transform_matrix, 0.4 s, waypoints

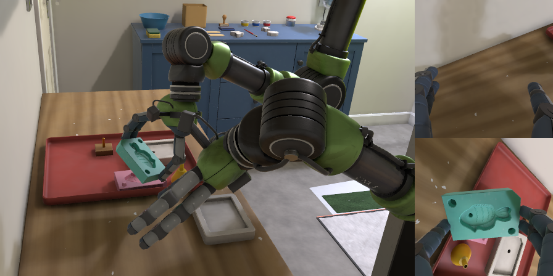R 544 -146 92, 49 -19 -85, 51 -73 46, 97, tips 0 -57 146, 12 57 147, -12 57 147. L 569 161 167, 74 -9 -67, -34 -91 -25, 126, tips 0 75 145, 12 -74 147, -12 -74 147. Base. Camera 649 675 532, -24 -87 -43, -97 24 6
right matrix: 0.704 0.510 0.493 0.544 0.660 -0.726 -0.192 -0.146 0.260 0.461 -0.848 0.092; gripper: 0.097; thumb: 0.000 -0.057 0.146; index: 0.012 0.057 0.147; middle: -0.012 0.057 0.147
left matrix: 0.585 -0.337 0.738 0.569 -0.411 -0.907 -0.088 0.161 0.699 -0.251 -0.669 0.167; gripper: 0.126; thumb: 0.000 0.075 0.145; index: 0.012 -0.074 0.147; middle: -0.012 -0.074 0.147
base: 0.000 0.000 0.000

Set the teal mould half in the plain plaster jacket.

right matrix: 0.946 0.242 0.215 0.463 0.272 -0.955 -0.119 -0.074 0.177 0.171 -0.969 0.081; gripper: 0.083; thumb: 0.000 -0.046 0.147; index: 0.012 0.048 0.148; middle: -0.012 0.048 0.148
left matrix: 0.585 -0.337 0.738 0.569 -0.411 -0.907 -0.088 0.161 0.699 -0.252 -0.669 0.167
